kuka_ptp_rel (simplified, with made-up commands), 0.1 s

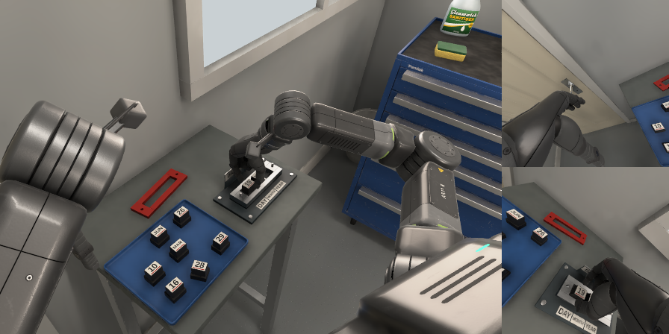R joints -13 85 38 117 75 -84 37, 411 -454 59, -14 3 -99, 96 -24 -14, 18, tips 15 24 125, 15 70 126, 6 43 71, -10 39 65, -21 40 57. L joints 123 6 -72 79 74 -103 69, 518 -48 268, 0 0 -100, -100 0 0, 96, tips 15 12 123, 21 -106 124, 4 -106 125, -13 -107 122, -28 -104 102. Torso joints 189. Camera 211 113 662, 24 -69 -68, -92 -38 6

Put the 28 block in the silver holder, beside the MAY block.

R: PTP_REL {A1 -0.19, A2 3.93, A3 -0.88, A4 3.21, A5 -0.58, A6 -0.64, A7 10.97}
R: SET_middle({middle_x 0.0, middle_y -0.1, middle_z 1.2})
R: SET_ring({ring_x 0.0, ring_y 1.0, ring_z 0.8})
L: PTP_REL {A1 -0.02, A2 0.05, A3 0.01, A4 0.03, A5 0.00, A6 0.01, A7 -0.01}
